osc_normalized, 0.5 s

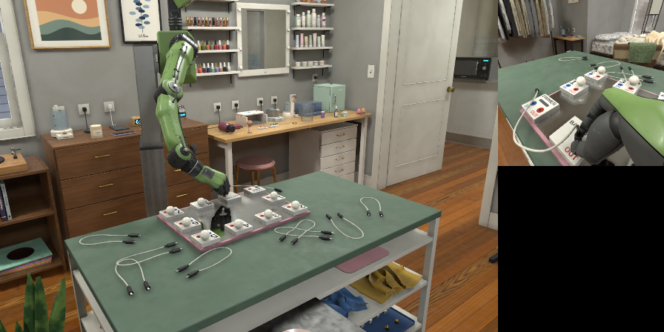R 138 -637 888, 36 40 -84, 75 -66 0, 0, tips 16 37 124, 16 58 125, 7 45 63, -10 43 56. Base. Camera -99 -2019 1415, 23 93 -29, 97 -24 -2

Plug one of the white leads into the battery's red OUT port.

[-0.002, 0.008, -0.039, -0.001, -0.003, -0.010, 1.00, 0.000, 0.018, -0.006, 0.003, -0.009, -0.006, 0.000, 0.000, 0.000, 0.000, 0.000, 0.000, 0.000, 0.000, 0.000]
